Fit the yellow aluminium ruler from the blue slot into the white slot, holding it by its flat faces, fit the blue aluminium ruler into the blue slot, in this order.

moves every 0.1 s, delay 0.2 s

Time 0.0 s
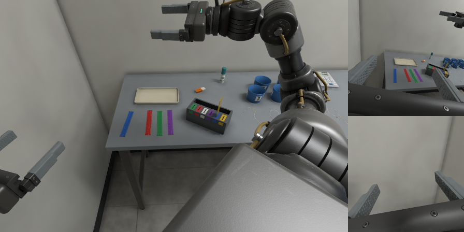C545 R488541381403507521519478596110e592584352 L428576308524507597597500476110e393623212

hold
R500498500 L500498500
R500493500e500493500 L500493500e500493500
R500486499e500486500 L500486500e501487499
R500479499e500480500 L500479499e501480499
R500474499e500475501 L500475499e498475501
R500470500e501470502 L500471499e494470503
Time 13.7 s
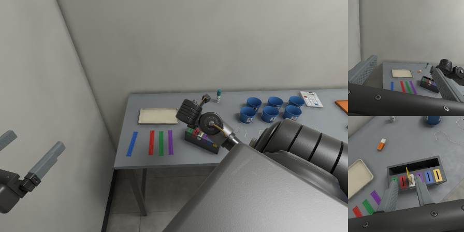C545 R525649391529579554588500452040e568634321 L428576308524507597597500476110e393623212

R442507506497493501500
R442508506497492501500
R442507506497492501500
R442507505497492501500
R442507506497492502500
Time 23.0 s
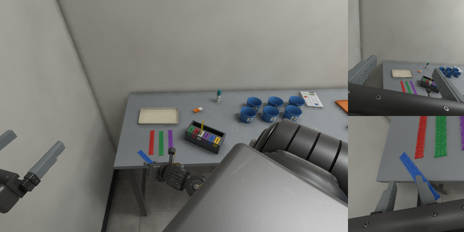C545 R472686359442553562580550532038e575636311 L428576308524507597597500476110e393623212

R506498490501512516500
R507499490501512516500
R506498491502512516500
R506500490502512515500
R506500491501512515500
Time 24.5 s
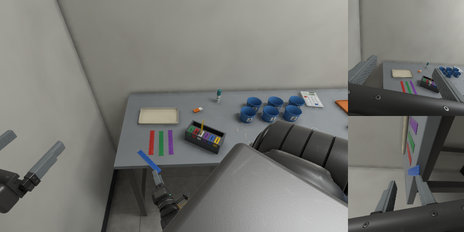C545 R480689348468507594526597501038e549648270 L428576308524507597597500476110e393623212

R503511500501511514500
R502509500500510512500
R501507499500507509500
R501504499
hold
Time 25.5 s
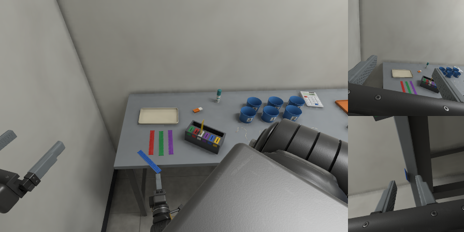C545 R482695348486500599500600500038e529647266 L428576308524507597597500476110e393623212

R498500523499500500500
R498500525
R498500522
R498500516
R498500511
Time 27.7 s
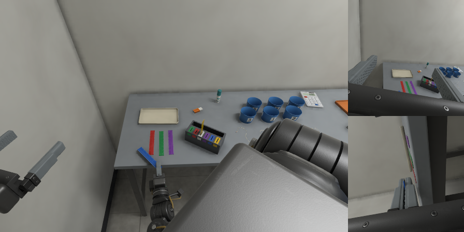C545 R483686364487504599504600497001e539649276 L428576308524507597597500476110e393623212

R525460534491498488500
R524460534491497488500
R525460534491497488500
R527461534491498488500
R531463532490498487500
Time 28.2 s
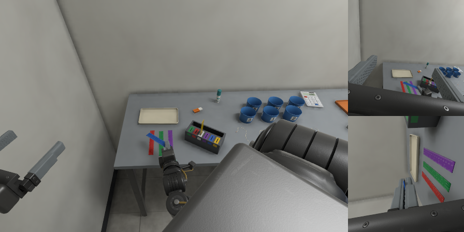C545 R494666380485522596523596482001e561646289 L428576308524507597597500476110e393623212

R534466529489498485500
R536470526488497484500
R536474522488497484500e527480536
R538477519487497484500
R538480516487498484500
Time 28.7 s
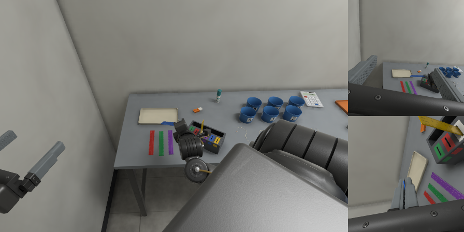C545 R511650394489543590547582467001e574638306 L428576308524507597597500476110e393623212

R536483514488498485500
R534484513488498486500
R536484512488498485500e484517478
R540483511488498484500
R541483511488497483500
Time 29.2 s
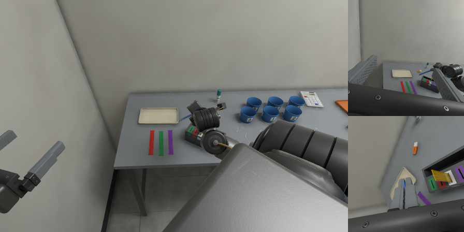C545 R528641401499563578567558454001e580633311 L428576308524507597597500476110e393623212

R539484512487497484500
R538484512487498484500
R536484509488498484500
R530488500488498484500
R522492490488497485500
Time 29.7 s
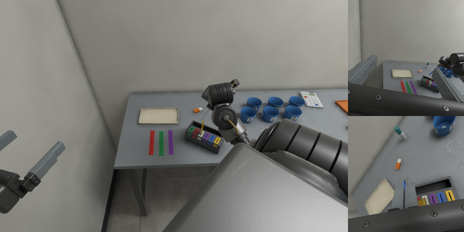C545 R548633406516576563582526449001e574633317 L428576308524507597597500476110e393623211

R505500476490498488500
R490508466493498491500
R484515466495499494500
R486518474497500497500
R491519485
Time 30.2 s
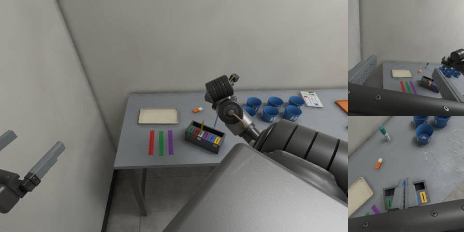C545 R550634395529580552586502450001e584627321 L428576308524507597597500476110e393623212

R496517494
R499512498500500500500
hold
hold
hold
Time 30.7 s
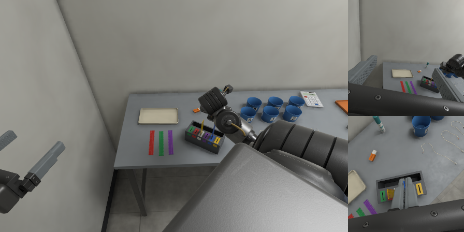C545 R547641391530580551586500449001e586627318 L428576308524507597597500476110e393623212

hold
R500500500499500500500
R500501501
R500503501499499500500
R500504501
R500505500
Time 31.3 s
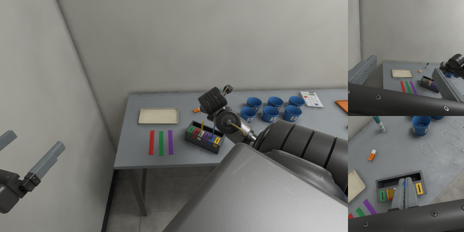C545 R547642391530581551586500450001e585628318 L428576308524507597597500476110e393623212

R500504500
R500505500
R500504500
R500505500
hold
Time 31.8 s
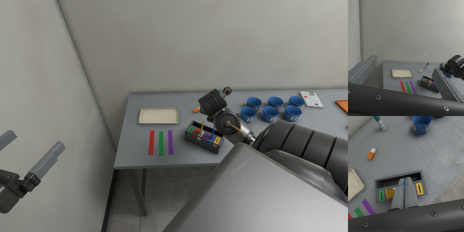C545 R547644392530581551587500450001e585628317 L428576308524507597597500476110e393623212

hold
hold
R500504500
R500510500
R500518499
R500522499
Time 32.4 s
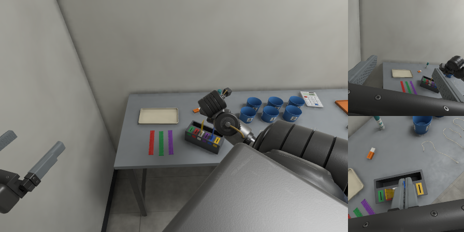C545 R547646392530581551587500450001e585629316 L428576308524507597597500476110e393623212

R500525499
R499525500
R500521499
R500516499
R500510499
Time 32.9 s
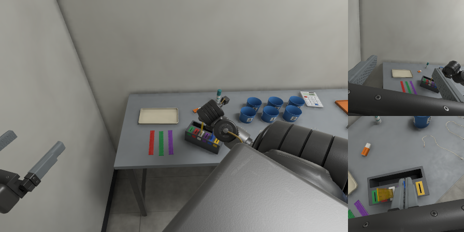C545 R547657392530581551587500450001e586630312 L428576308524507597597500476110e393623212

R500506500
hold
hold
hold
R500499500500500500513
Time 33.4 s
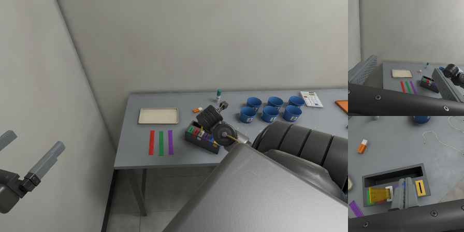C545 R547661391530581551587500450001e587630311 L428576308524507597597500476110e393623212

hold
hold
hold
R499497498
R497492495
R494483490500500500526
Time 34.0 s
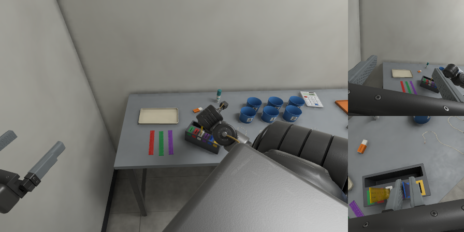C545 R547661391530581551587500450014e587630311 L428576308524507597597500476110e393623212

R490473484e507490512
R488465480
R489462481
R491466485
R492475490e483511499
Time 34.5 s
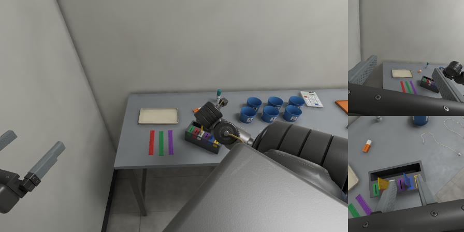C545 R543649385529581551587500450040e589626317 L428576308524507597597500476110e393623212

R496486494e466530481
Re470528479
hold
hold
R501500500
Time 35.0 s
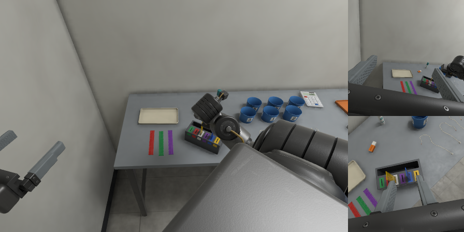C545 R541640381529581551587500450040e579633312 L428576308524507597597500476110e393623212

hold
hold
hold
hold
hold
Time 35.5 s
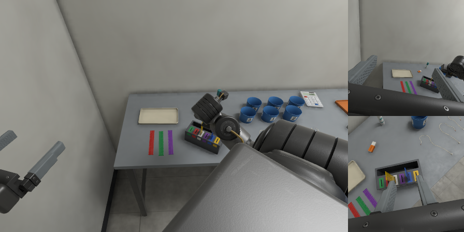C545 R541640381529581551587500450040e579633312 L428576308524507597597500476110e393623212

hold
hold
hold
hold
hold
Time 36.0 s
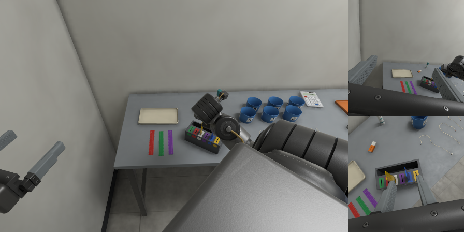C545 R541640381529581551587500450040e579633312 L428576308524507597597500476110e393623212

hold
hold
hold
hold
hold
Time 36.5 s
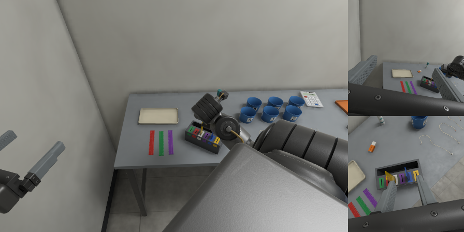C545 R541640381530581551587500450040e580633312 L428576308524507597597500476110e393623212

done
